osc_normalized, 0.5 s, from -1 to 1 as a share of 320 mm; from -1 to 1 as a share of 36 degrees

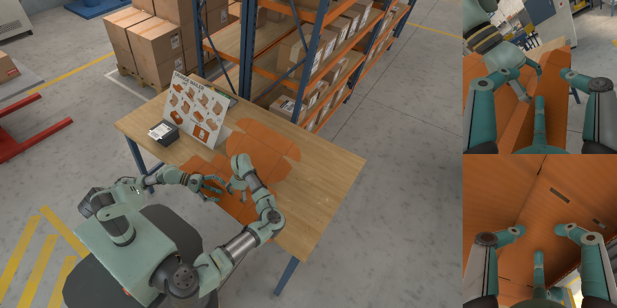R 536 -52 818, 0 0 -100, -100 2 0, 55, tips 0 -35 147, 32 17 146, -32 16 146. L 451 0 886, 37 -91 -17, -93 -38 3, 66, tips 0 45 147, 39 -23 146, -28 -17 146. Base. Camera -48 -450 1952, 51 39 -76, 62 -78 1

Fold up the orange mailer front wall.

[0.000, 0.000, 0.000, 0.000, 0.000, 0.000, 0.23, 0.000, 0.000, 0.000, 0.000, 0.000, 0.000, 0.001, 0.005, -0.001, 0.002, -0.001, -0.003, 0.000, 0.000, 0.000, -0.14, 0.000, 0.000, 0.000, 0.000, 0.000, 0.000, -0.031, -0.019, -0.003, 0.000, 0.000, 0.000]
